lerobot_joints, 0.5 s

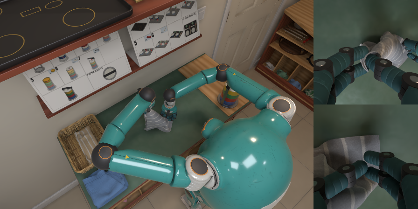R joints 93 21 -85 82 86 -77 -145, 433 56 50, 0 0 -100, -70 -71 0, 0, tips 0 -7 141, 12 6 146, -12 5 146. L joints 99 76 -77 121 -91 76 -32, 456 201 238, 31 -6 -95, -18 -98 0, 0, tips 0 8 146, 12 -5 148, -12 -3 146. Torso joints 478. Base. Camera -76 447 1148, 48 -29 -83, -55 -83 -3
{"right_j1.pos": 93.1, "right_j2.pos": 21.1, "right_j3.pos": -85.3, "right_j4.pos": 82.2, "right_j5.pos": 86.4, "right_j6.pos": -76.8, "right_j7.pos": -145.0, "right_grip.pos": 0, "right_thumb_x.pos": 0.0, "right_thumb_y.pos": -6.6, "right_thumb_z.pos": 141.3, "right_index_x.pos": 11.5, "right_index_y.pos": 5.8, "right_index_z.pos": 146.1, "right_middle_x.pos": -11.5, "right_middle_y.pos": 5.3, "right_middle_z.pos": 146.1, "left_j1.pos": 99.1, "left_j2.pos": 76.4, "left_j3.pos": -76.6, "left_j4.pos": 121.2, "left_j5.pos": -91.4, "left_j6.pos": 75.6, "left_j7.pos": -31.9, "left_grip.pos": 0, "left_thumb_x.pos": 0.0, "left_thumb_y.pos": 8.1, "left_thumb_z.pos": 146.0, "left_index_x.pos": 11.5, "left_index_y.pos": -5.0, "left_index_z.pos": 147.5, "left_middle_x.pos": -11.5, "left_middle_y.pos": -3.4, "left_middle_z.pos": 146.3, "t1.pos": 478.2, "forward.pos": 0.0, "left.pos": 0.0, "turn_left.pos": 0.0}

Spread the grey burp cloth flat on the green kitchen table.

{"right_j1.pos": 92.7, "right_j2.pos": 21.0, "right_j3.pos": -85.6, "right_j4.pos": 81.7, "right_j5.pos": 86.1, "right_j6.pos": -76.5, "right_j7.pos": -145.4, "right_grip.pos": 38, "right_thumb_x.pos": 0.0, "right_thumb_y.pos": -32.4, "right_thumb_z.pos": 144.4, "right_index_x.pos": 11.5, "right_index_y.pos": 31.6, "right_index_z.pos": 147.3, "right_middle_x.pos": -11.5, "right_middle_y.pos": 31.3, "right_middle_z.pos": 147.2, "left_j1.pos": 99.1, "left_j2.pos": 76.4, "left_j3.pos": -76.5, "left_j4.pos": 121.2, "left_j5.pos": -91.4, "left_j6.pos": 75.6, "left_j7.pos": -32.0, "left_grip.pos": 0, "left_thumb_x.pos": 0.0, "left_thumb_y.pos": -23.8, "left_thumb_z.pos": 125.0, "left_index_x.pos": 11.5, "left_index_y.pos": 20.5, "left_index_z.pos": 132.1, "left_middle_x.pos": -11.5, "left_middle_y.pos": 18.9, "left_middle_z.pos": 132.6, "t1.pos": 478.2, "forward.pos": 0.0, "left.pos": 0.0, "turn_left.pos": 0.0}
